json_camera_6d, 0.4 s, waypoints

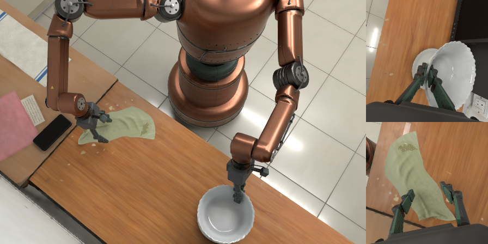R -327 33 1559, 27 38 89, -9 92 -37, 83. L 210 283 1384, 4 77 64, -58 54 -61, 6. Camera 2257, 0 -37 -93
{"right": {"position": [-0.327, 0.033, 1.559], "rotation": [0.960, -0.023, -0.280, -0.086, 0.924, -0.372], "gripper": 0.083}, "left": {"position": [0.210, 0.283, 1.384], "rotation": [0.814, 0.346, -0.467, -0.580, 0.538, -0.612], "gripper": 0.006}}

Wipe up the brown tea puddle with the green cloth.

{"right": {"position": [-0.213, 0.027, 1.562], "rotation": [0.942, -0.285, -0.179, 0.207, 0.910, -0.360], "gripper": 0.080}, "left": {"position": [0.209, 0.282, 1.382], "rotation": [0.816, 0.344, -0.464, -0.577, 0.528, -0.624], "gripper": 0.000}}
